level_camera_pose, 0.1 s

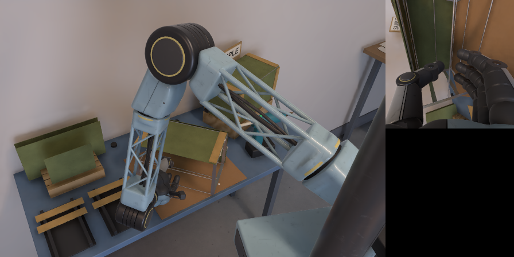R -60 898 811, 27 37 89, -11 93 -36, 23, tips 0 -24 176, 30 22 178, 0 23 178, -30 22 178. Base. Camera 986, 2 65 76, 100 -3 0
R485724453527537589489593464023t500500500i500500500m500500500r500500500 B500500500

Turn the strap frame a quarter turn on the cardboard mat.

R487727458527538589489593464021t500501500i500498500m500499500r500498500
